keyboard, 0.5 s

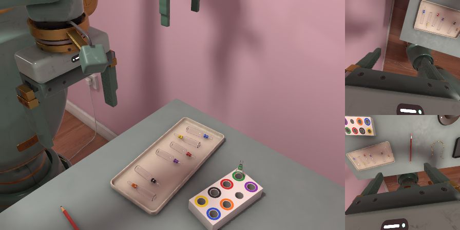R -134 295 359, 0 100 0, -62 0 -78, 110. L 23 287 749, 0 100 0, -62 0 -78, 110. Camera 561, 1 63 78, 100 -1 0

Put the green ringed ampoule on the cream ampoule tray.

R> d1 L> d14 f13 s33 k1 l1 x68
